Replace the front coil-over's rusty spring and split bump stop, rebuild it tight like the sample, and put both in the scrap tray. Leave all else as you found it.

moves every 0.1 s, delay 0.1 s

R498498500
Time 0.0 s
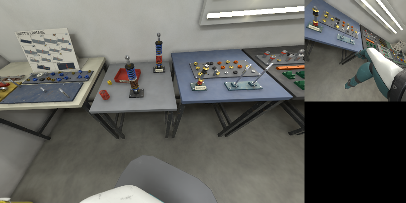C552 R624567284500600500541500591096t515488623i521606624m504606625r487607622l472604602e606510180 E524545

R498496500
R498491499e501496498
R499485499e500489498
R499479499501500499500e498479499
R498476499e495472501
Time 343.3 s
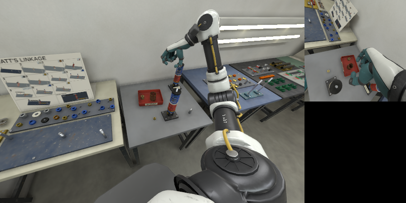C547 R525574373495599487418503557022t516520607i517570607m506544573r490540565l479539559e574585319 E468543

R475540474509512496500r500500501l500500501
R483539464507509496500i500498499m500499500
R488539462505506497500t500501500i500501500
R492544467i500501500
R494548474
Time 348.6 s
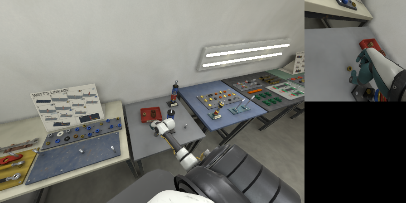C543 R507696360500600500428500570018t517524606i517570607m506543574r490540566l479540560e554637271 E468543

R493498503500499500500 B494498498
R491498504 B493497497
R489498505 B492497497
R488498506 B491497497
R485498507500499500500 B489496496
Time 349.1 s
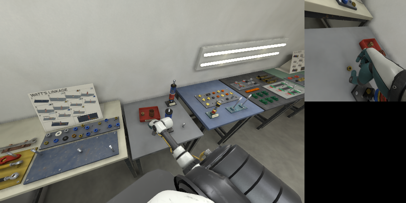C543 R502696363500600500428500569018t517524606i517570607m506543574r490540566l479540560e548638274 E468543

R484498507 B488495496
R484498508 B487495496
R483498508500499500500 B486495495
R481498509 B485495495
R480497510501498500500 B485495495
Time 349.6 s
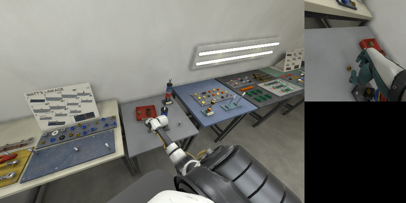C543 R494696367500600499426501568018t517524606i517570607m506543574r490540566l479540560e540637278 E468543

R480497509 B485495495
R479498509 B485495494
R479499510500499500500 B484494494
R480498510 B484494494
R481498509500499500500 B485494495
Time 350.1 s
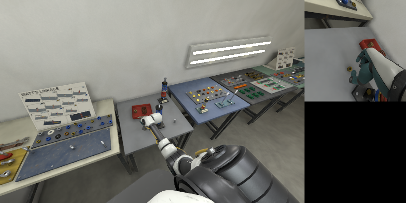C543 R484696373500600500425500566018t517524606i517570607m506543574r490540566l479540560e530635284 E468543

R480498508500499500500 B485495495
R481498508 B486495495
R482497508501499500500 B487495495
R483498507 B488496496
R485498507500499500500 B488496496
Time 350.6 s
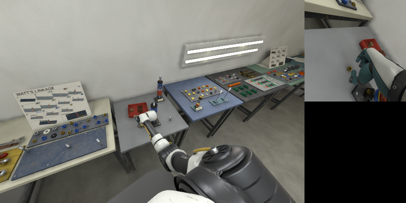C543 R475696377500600500424500565018t517524606i517570607m506543574r490540566l479540560e521631290 E468543

R486498505500499500500 B490496496
R488498504 B491497497
R490499504 B492498498
R491498503500499500500 B494498498
R494497502 B496498498
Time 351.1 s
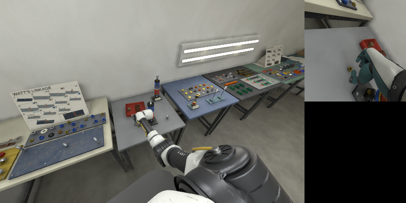C543 R469696380500600500423500564018t517524606i517570607m506543574r490540566l479540560e516628294 E468543

R496499501 B497499499
hold
hold
hold
R500504499
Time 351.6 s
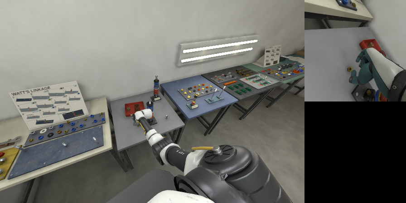C543 R468696380500600500423500564018t517524606i517570607m506543574r490540566l479540560e515627295 E468543

R501511498
R502517498
R502520498
R501518498
R501512498
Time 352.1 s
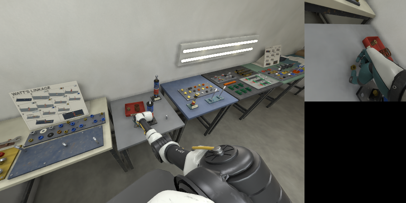C543 R469705380500600500423500564018t517524606i517570607m506543574r490540566l479540560e514625297 E468543

R500505498
R500500499
hold
hold
Rt501505500i501495500
hold
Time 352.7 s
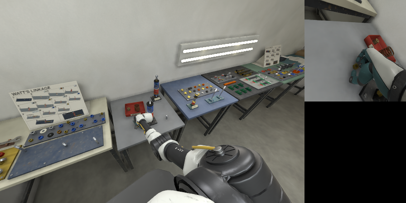C543 R469707380500600500423500564017t517524606i517569607m506543574r490540566l479540560e513624298 E468543

hold
R500498499500499500500t500502500i500496501
Rt500501500i500496501
Rt499497500i500495500
Ri500495500m500501500
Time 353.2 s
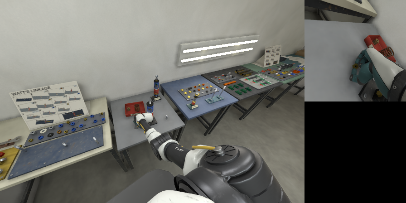C543 R469707380500600500422500563009t517529606i518562608m506543574r490540566l479540560e513624298 E468543

Rt500496500i501495500
Rt500498500i501495500
Ri501495500
Ri500495500
Ri500495500
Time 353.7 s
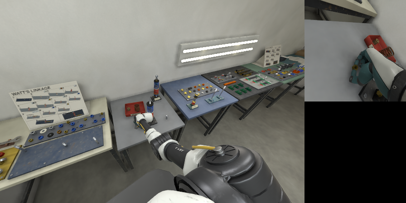C543 R469707380500600500422500563010t517525607i519555608m507544574r490540566l479540560e513624298 E468543

Rt500502499i500499499
Rt500505499i500498498m500500499r500500498l500500499
Rt501507498i501496497m500500497r500500497l500500497
Ri501495497l501500497
Rt500504498m500500497r500500497
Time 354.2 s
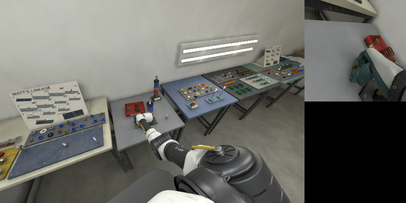C543 R469706380500600500422500563007t518528607i519556608m507544572r490540564l479540557e513624299 E468543

Rm500500497r500500497l501501498
Rm500500497l500500498
R499495499m500500497r500500497l500500498
R499487499m500500497r500500497l500500498
R499472499
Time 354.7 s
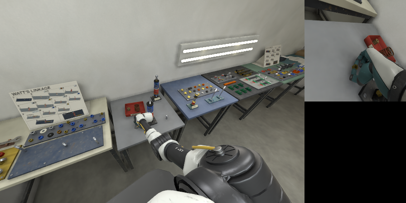C543 R469705380500600499422500563007t518529607i518556609m507544567r490540560l479540554e514625297 E468543

R500458499t499503498m500500497r500501497l500501498
R501447498
R502442498500499500500m500500497l500501498
R502441498500498500500
R502439499i502492495m500501498r499501499l500501499
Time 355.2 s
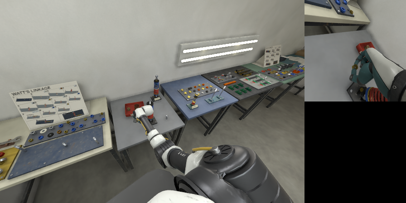C543 R469680379500600500422500562006t518529607i518557609m507544563r490541557l478541552e518630292 E468543

R503440498500498500500
R504439498500498500500
R506440497t499502497r500502499
R508440497499498500500
R515445495
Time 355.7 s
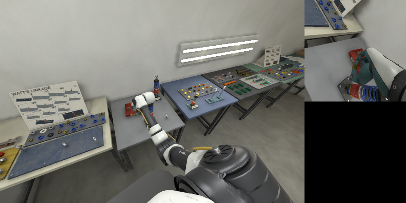C543 R472651379500600500420500560007t518529606i519556608m507545562r490543556l478542551e520628296 E468543

R526453492500498500500
R537465497500498499500
R544478509
R541487523499498500500
R531491533
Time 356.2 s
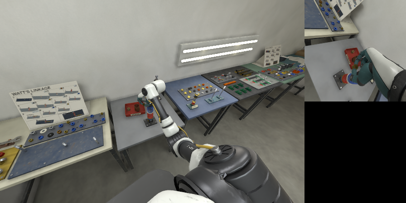C543 R489636382500600500418500557007t517528606i519556608m507545562r490543556l478542551e537624305 E468543

R519496532
R509503522
R504506510
R501503503
R501500499
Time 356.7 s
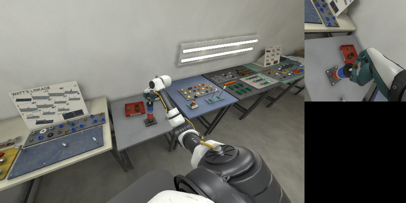C543 R495637391500600500418500557007t517528606i519556608m507545562r490543556l478542551e541619310 E468543

hold
R500499499
hold
hold
hold
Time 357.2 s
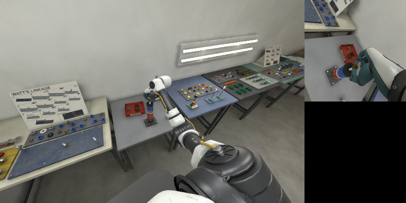C543 R495637392500600500418500557007t517528606i519556608m507545562r490543556l478542551e541619310 E468543

hold
R500499498
R500501499
R501503499
R500504499
R500504499
R499505498
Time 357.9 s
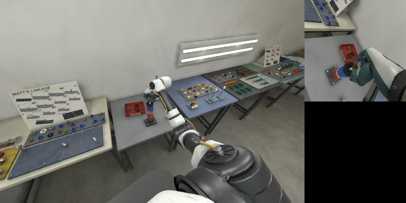C543 R495639392500600500418500557007t517528606i519556608m507545562r490543556l478542551e541619310 E468543

R500505498
R500498499
R499494499
R499493499
hold
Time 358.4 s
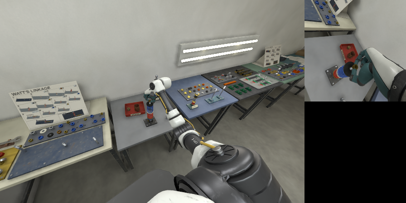C543 R496640392500600500418500557007t517528606i519556608m507545562r490543556l478542551e541619310 E468543

hold
hold
R500495498
R500492498
hold
R500495499
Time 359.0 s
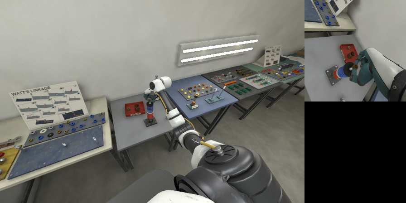C543 R496638392500600500418500557007t517528606i519556608m507545562r490543556l478542551e541619310 E468543

hold
hold
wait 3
R499500498
R499502498
R499504498
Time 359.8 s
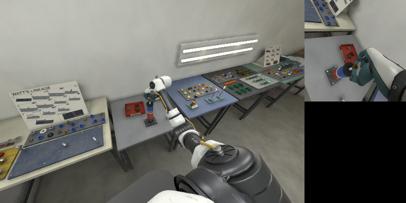C543 R495638392500600500418500557007t517528606i519556608m507545562r490543556l478542551e541619310 E468543

R500504499
R500504499
R500504498
R500504498
R499504498
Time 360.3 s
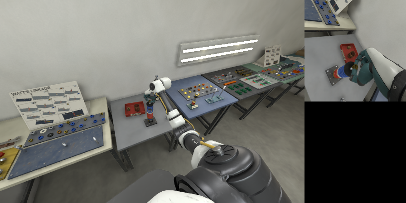C543 R496641392500600500418500557007t517528606i519556608m507545562r490543556l478542551e541620309 E468543

R499503499
R499503499
R499504499
R499504499
R499502499
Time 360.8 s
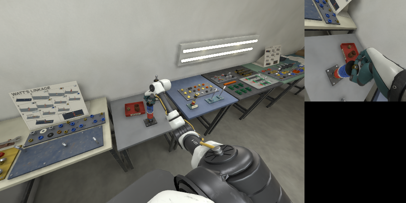C543 R495644392500600500418500557007t517528606i520556608m507545562r490543556l478542551e541620309 E468543

R499498499
hold
hold
hold
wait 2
R499498498500507500500t500504499i501491495
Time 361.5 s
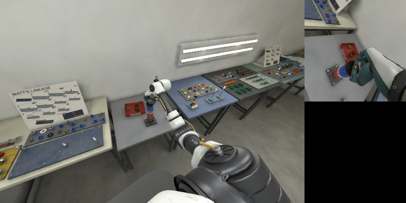C543 R495644392500600500418500557007t517528606i520556608m507545562r490543556l478542551e541620309 E468543

R500498498500513500500t500507497i502489493m500500501
R500498498500517500500t500508497i502488492
R500499498500518500500
R499499498500518500500
R499499498500518499500
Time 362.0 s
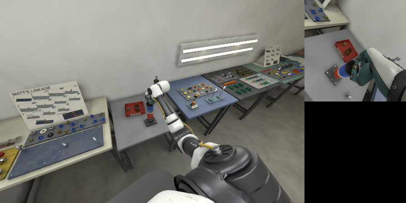C543 R496643392500600500436500577006t518530608i518557609m507545563r490543556l478542551e538624305 E468543

R499499498500517499500
R499499498500517500500
R499499497500518500500
R498499497500518500500
R498499497500518500500
